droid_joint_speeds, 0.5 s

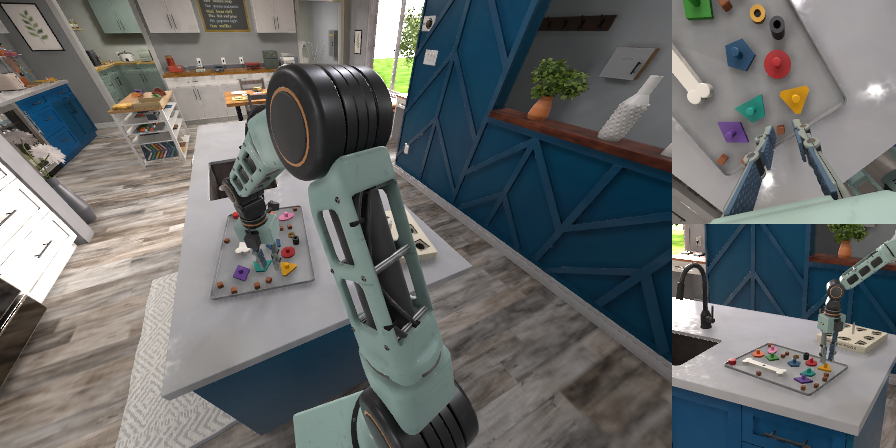R joints -16 27 10 103 -9 48 52, 487 190 84, 5 -2 -100, -37 -93 0, 31. Torso joints 404. Base. Head -16 41. Camera 2 113 629, 73 -20 -65, -27 -96 0

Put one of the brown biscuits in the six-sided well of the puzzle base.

[-0.15, 0.04, -0.07, 0.04, -0.04, -0.09, 0.34, 0.77, 0.000, 0.000, 0.000, 0.000, 0.00, 0.00]
